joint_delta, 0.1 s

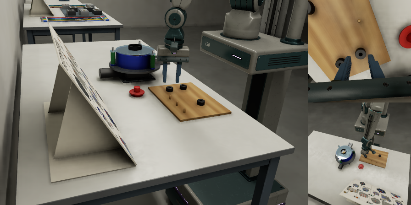R joints -30 40 -19 131 49 15 79, 415 79 55, 0 -1 -100, 93 -38 0, 36. Torso joints 612. Base. Camera 897 982 431, -38 -82 -42, -92 40 4

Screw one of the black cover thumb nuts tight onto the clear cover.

R506502506498493497486500 B500500500
